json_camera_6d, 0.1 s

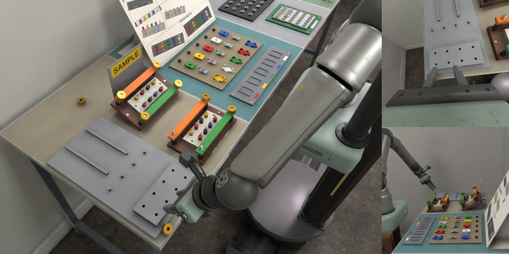R -37 176 742, -53 30 79, 58 -55 60, 40. Base. Camera 755, 2 -64 -77
{"arm": {"position": [-0.037, 0.176, 0.742], "rotation": [-0.614, -0.780, -0.120, 0.580, -0.549, 0.601], "gripper": 0.040}, "base": [0.000, 0.000, 0.000]}

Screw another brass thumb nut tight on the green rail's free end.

{"arm": {"position": [-0.047, 0.214, 0.732], "rotation": [-0.649, -0.718, -0.251, 0.491, -0.648, 0.582], "gripper": 0.040}, "base": [0.000, 0.000, 0.000]}
